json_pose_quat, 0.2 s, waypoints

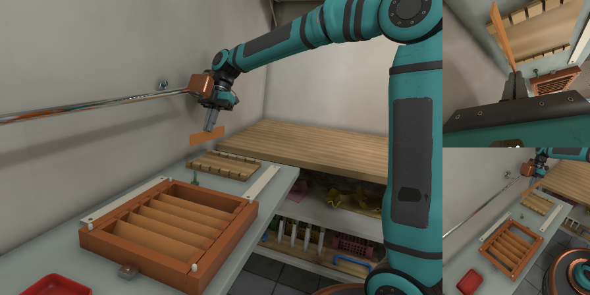R 671 -16 117, -8 49 -87, -99 -10 4, 2. Camera 96 704 345, 56 -77 -30, -80 -60 6
{"arm": {"position": [0.671, -0.016, 0.117], "rotation": [0.160, -0.712, 0.652, 0.204], "gripper": 0.002}}

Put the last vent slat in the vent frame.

{"arm": {"position": [0.641, -0.003, 0.117], "rotation": [0.172, -0.632, 0.717, 0.238], "gripper": 0.000}}
